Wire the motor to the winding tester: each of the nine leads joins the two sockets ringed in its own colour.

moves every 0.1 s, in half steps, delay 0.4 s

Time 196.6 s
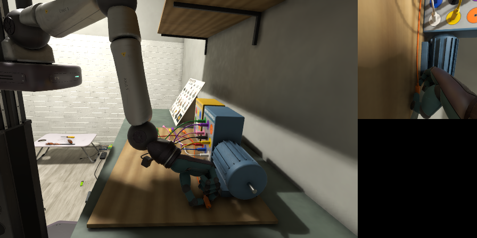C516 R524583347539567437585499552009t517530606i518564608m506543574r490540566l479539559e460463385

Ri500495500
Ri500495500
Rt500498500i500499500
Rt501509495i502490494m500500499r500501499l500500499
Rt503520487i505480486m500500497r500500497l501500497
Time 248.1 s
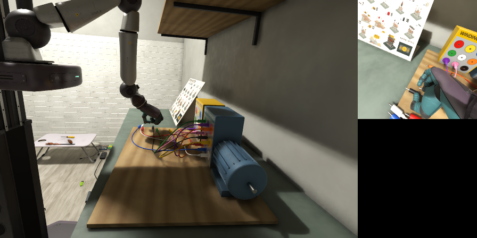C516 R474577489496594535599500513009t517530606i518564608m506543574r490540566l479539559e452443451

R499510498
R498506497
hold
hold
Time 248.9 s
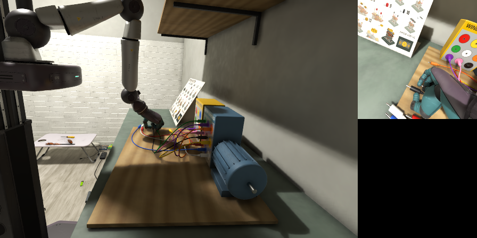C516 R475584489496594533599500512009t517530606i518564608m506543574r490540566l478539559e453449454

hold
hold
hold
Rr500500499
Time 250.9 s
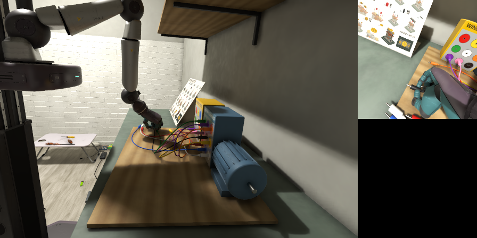C516 R475584489496594533599500512000t518537605i518558608m506543569r490540561l479539555e453450454

R513448462501510502500t503523483i506474479
R527446440500530507500t502520487i505477483m500500497r500501497l500501498
R537458428499550513500t502516490i505480486m500501497l500501498
R542472427500560517500t501512493i503484489r500501498
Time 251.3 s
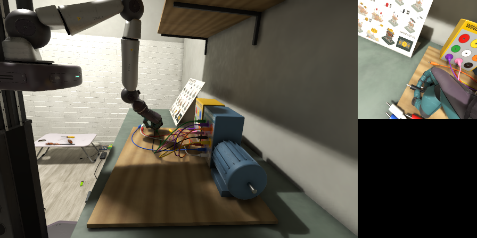C516 R475581487496594534599500512000t518537605i518558608m506543565r490541558l479540552e453447452

R541482433500564517500t501512493i503485490m500502499r500501499l500501499
R538490439501564519500t501515490i504482487r500502500l500501500
R534494444503566518500t502519488i504480485m500501501
R535494449504566517500t502517489i504481486
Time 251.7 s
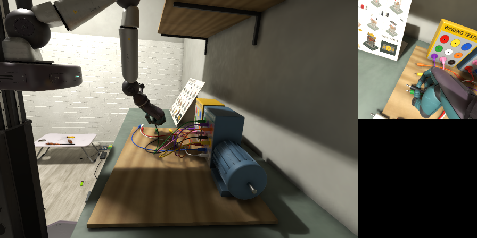C516 R481574477498594534599507487000t518537606i518557608m506544562r490542556l478541550e450438448

R535496449506566515500
R536498450508566514500t501513492i503484489
R533504450508564514500t501512493i503485490
R533502460510556510500e411572659
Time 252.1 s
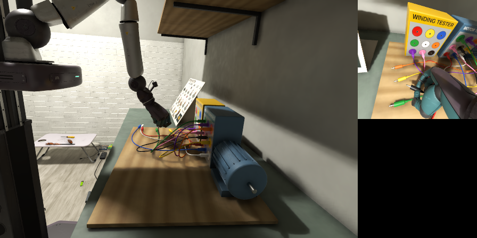C516 R488573467501593536585518450000t518537605i519557608m506546562r490543556l478542550e446435452

R535496470512548506500
R537496469511546505500t502516491i504482487
R542500459510552508500t502519488i504480484
R552508452510560508500t503522486i505478482
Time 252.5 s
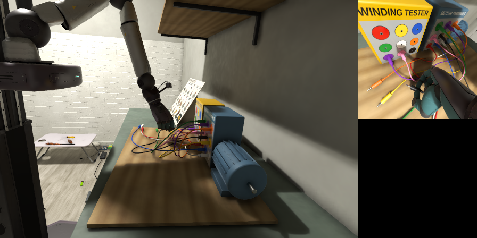C516 R495573458509591540555529421000t518536606i519557608m506546562r490543556l478542550e436440470

R568516450512562506500t503524483i506476479
R576524455512556504500t504526480i507474476
R569524466509536503500
R552520481506518501500i507473476e533550484
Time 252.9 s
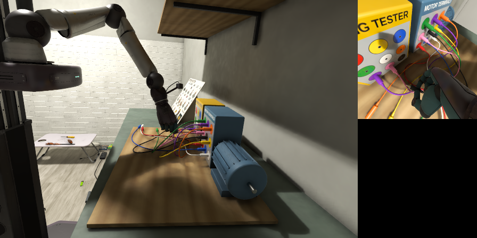C516 R503574453516589542530536412000t518536606i519557608m506546562r490543556l478542550e429455485

R527510493t504526481
Rt504524483i507474478
Rt503520487i506477482m500500499r499501499l500501499
R499498498t502516490i505481485m500501498r499501498
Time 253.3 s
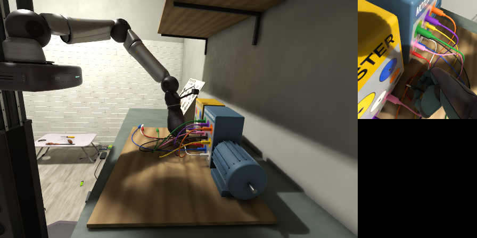C516 R516578446525588541505541409000t518537605i518557608m506546562r490543556l478542550e436468483

Rt501512493i504484489m500500498
Rt501511494i504485490m501500500
Ri503486490m500499501r500500501l501499501
hold
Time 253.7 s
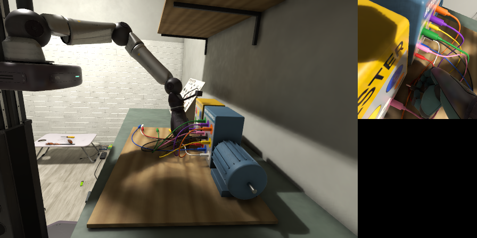C516 R517578447525587541505541409000t518537606i518557608m506546561r490544555l477543550e436469483

hold
hold
hold
hold
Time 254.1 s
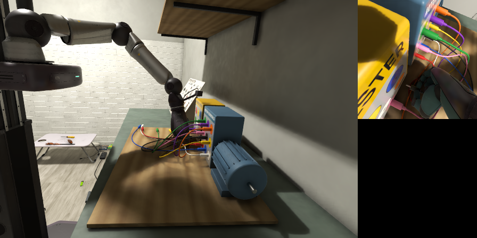C516 R517578447525587541505541409000t518536606i519556608m506545562r490544555l478542550e436469483

hold
R502496496
R505492497499502498500
R509490496498502497500
R509490499499502496500
R509494499
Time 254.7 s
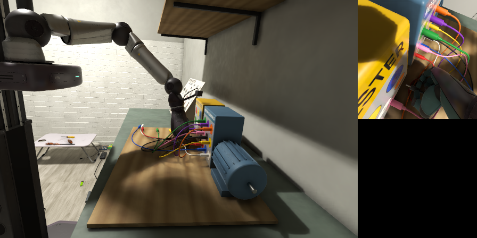C516 R517578447525587541506541409000t518536606i519556608m506545562r490544555l478542550e436469483

R509496499
R509498496
R509498496
R510498498
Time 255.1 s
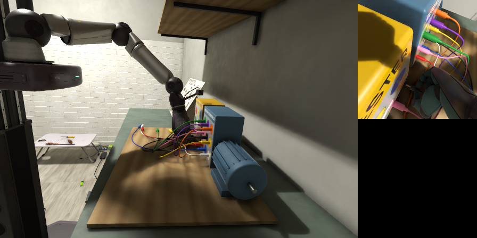C516 R519577446527587540505541409000t518536606i519556608m506545562r490544555l478542550e436470483

R509498499
R506498498
Rt502515491i503483487m500500501r500499500
Rt503518489i504481485
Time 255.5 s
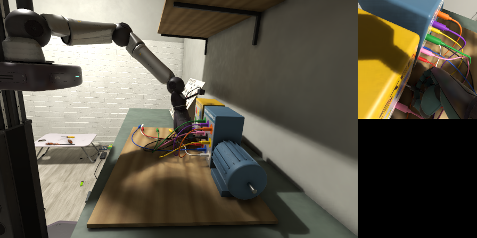C516 R521577446528587541505541409000t518536606i519556608m506545562r490544555l478542550e437470482

Rt503521486i504479482
Rt504524484i506477480
R502498499t505527480i507474476
R506498498
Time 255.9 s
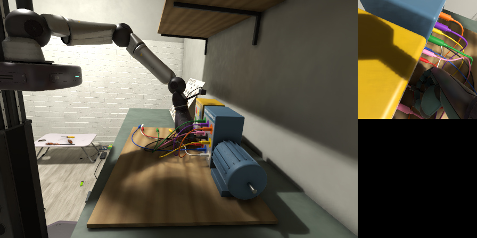C516 R522577446528587541505541409000t517536606i519556608m506545562r490543556l478542550e438471482

R510498498
R516498499
R519500499
R519498499
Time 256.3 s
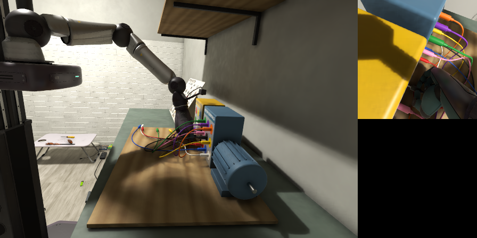C516 R522577446528587541505541409000t517536606i518557608m506545562r490543556l478542550e438471482

R520498498
hold
R516498499
hold
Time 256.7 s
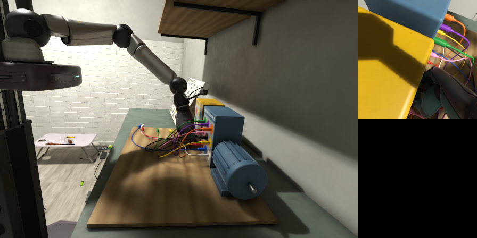C516 R523577447527587541505541409000t516537605i518557608m506545562r490543556l478542550e438472481

hold
R514496500
R514496502
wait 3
R514496500
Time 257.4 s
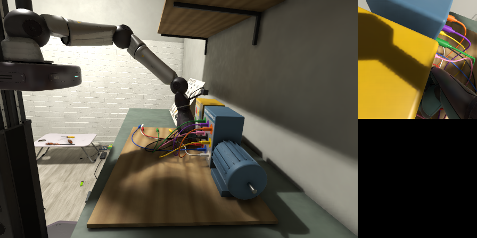C516 R524577447528587540505541409000t514538605i518558608m506545562r490543556l478542550e439472481

Rt507521486i506476482
R509498499t502509495i502490494
R502498499500500500500t500499500i500501500
R499500498t500497500i500503500
R494500499t500495500i499505500
R484502499t502494501i499506499m500499505r500499502l500499501
R473502497t504494502i500504499m500499506r500498506l501498505
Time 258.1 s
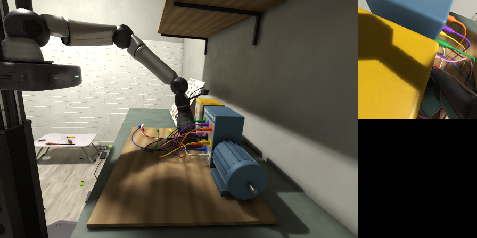C516 R524577447528587540504541409000t513537605i518558608m506545562r490543556l478542550e439472481

R470504499t504497502i500501500m500500506r500499505l500498504
R472504498t502500501m500500506r500499503l501498506
R482502498i500499500m500500505r500498504
Rt500501500m500500502l501500504
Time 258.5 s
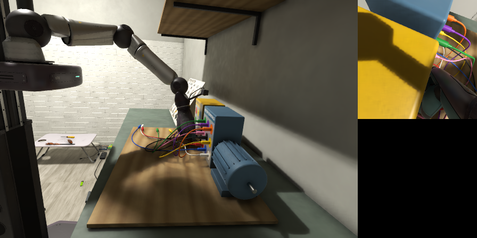C516 R523577447527587540504541409008t515531605i518564608m506544566r490542558l478541552e438471482

Rm500500502l500500502
Rr500500502l500500502
hold
Rm500500501r500501501
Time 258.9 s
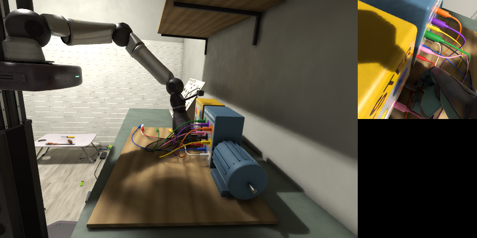C516 R519578447527587540505541409008t517530606i518563608m506544572r490539564l479539558e437470483

Rr500501501
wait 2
Rt500505500i500495500
hold
Ri501495500
Ri501495500
Ri501495500
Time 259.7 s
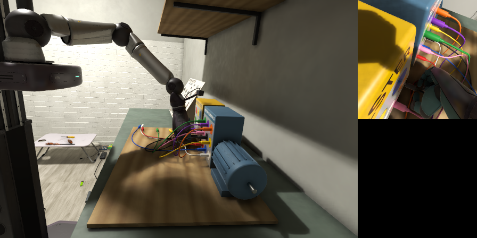C516 R519578447527587540504541409007t517531606i518562608m506544574r490540566l478539560e437470483

Rt500498500i500495500
hold
Rt501501498i500498498r500500499l501500499
Rt501505497i501496496m500500497r500500497l501500497
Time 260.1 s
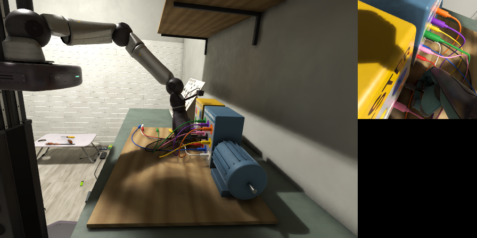C516 R519578447527587540505541409000t517536607i519556608m506544574r490540566l478539560e437470483

Rt501508496i501494495
R500498497t501508497i501494497m500500497r500500497
R506496498m500500497r500500497l501500497
R512496499m500500497e501516502
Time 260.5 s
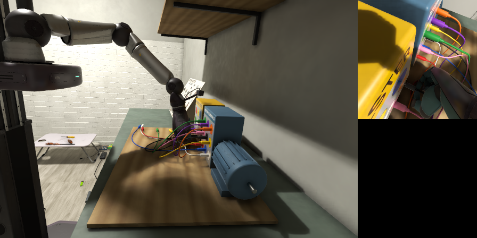C516 R519578447527587540504541409000t517535605i519553607m506544573r490540565l479539559e437470483

R516494499i501494497m500500497r500500497e503516500
R517494500i501493497m500500497r500500497l500500498e503510498
Rm500500497l500500498
hold
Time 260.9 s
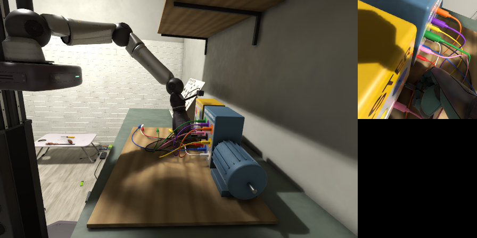C516 R519578446527587540504541409000t517537605i519553607m506544570r490540562l479539556e437471483

Rm500500497r500501498l500501498
hold
hold
R501496502m500501499r499501499l500501499
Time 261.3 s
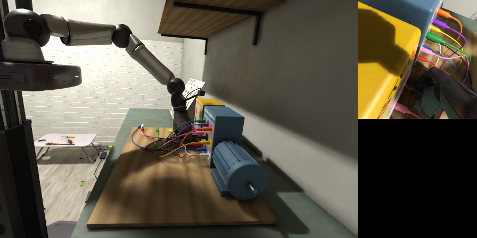C516 R520578446527588540504541409000t516537605i519553607m507544566r490540558l479539553e437472483

R493496500
R492496503
Rt502507497r500502499l500501500
R504496502t501506498
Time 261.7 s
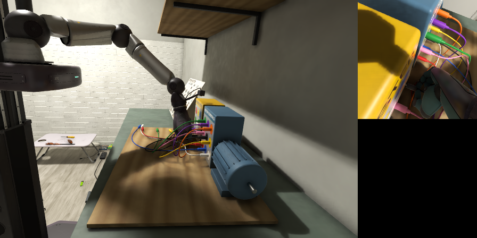C516 R520578446527587540504541409000t516537605i519553607m507544563r490541557l479540552e437471483

R511496502t501505498i501495497
R516496501i501494497
R517496500t501506497i501493496
R517496500t502507497
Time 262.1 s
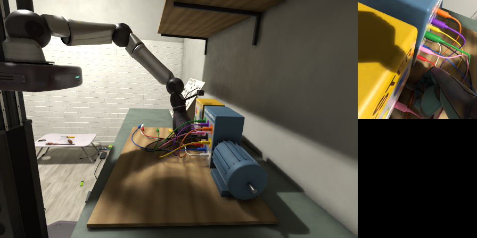C516 R519578447528587540504541409000t517537605i519553608m507545563r490542556l478541551e436470483

Ri502492495
hold
hold
R517494503i500492496
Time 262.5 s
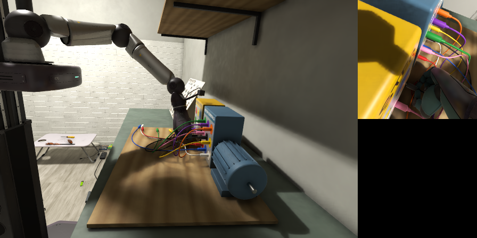C516 R520578447527587540504541409000t516537605i519553608m507545563r490543556l478542551e437471483

hold
R513494501
R513494498
hold
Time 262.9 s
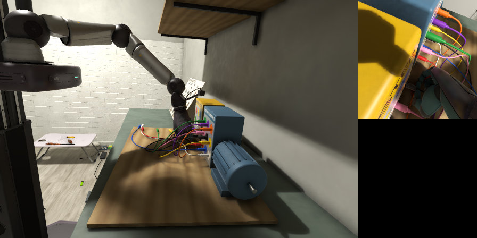C516 R520578447527587540504541409000t517537605i521553607m507545563r490543556l478542551e437472482

hold
R507496500
R502498499500500500500t502503498i501496497m500500502r500499502l500499501
R499498498t502497501i500504499m500499503r500498507l501498505
